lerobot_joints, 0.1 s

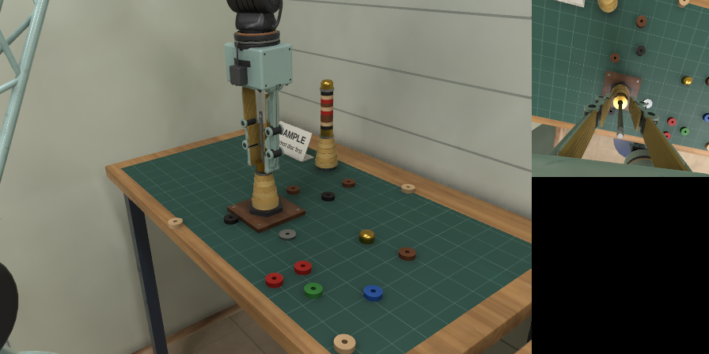R joints 65 27 112 0 42 20, 314 -614 938, 0 0 -100, -100 -8 0, 45. Torso joints 8. Camera -501 -74 1343, 75 -50 -42, -57 -82 -4
{"j1.pos": 65.2, "j2.pos": 26.6, "j3.pos": 111.6, "j4.pos": 0.0, "j5.pos": 42.0, "j6.pos": 20.0, "grip.pos": 25, "t1.pos": 7.7}

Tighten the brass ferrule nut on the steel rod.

{"j1.pos": 65.2, "j2.pos": 26.6, "j3.pos": 111.6, "j4.pos": -0.1, "j5.pos": 42.0, "j6.pos": 0.1, "grip.pos": 25, "t1.pos": 7.7}
